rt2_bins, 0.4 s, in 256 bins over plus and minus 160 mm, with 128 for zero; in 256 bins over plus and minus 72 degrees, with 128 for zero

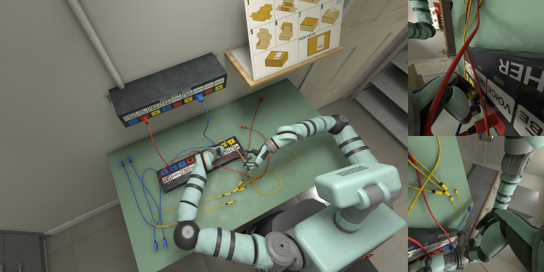R 481 149 969, 56 66 -50, -76 65 0, 13, tips 14 21 91, 14 57 91, 5 37 62. L 632 204 855, 69 -7 -72, 14 99 5, 0, tips 10 -36 87, 17 -38 88, 5 -39 51. Base. Camera 249 417 1806, 43 -18 -88, -43 -90 -3

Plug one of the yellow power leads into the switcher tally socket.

0 128 128 128 128 128 128 212 128 128 128 128 128 128 128 128 128 128 128 134 128 128 128 255 128 129 133 128 127 133 128 128 128 128 128 128
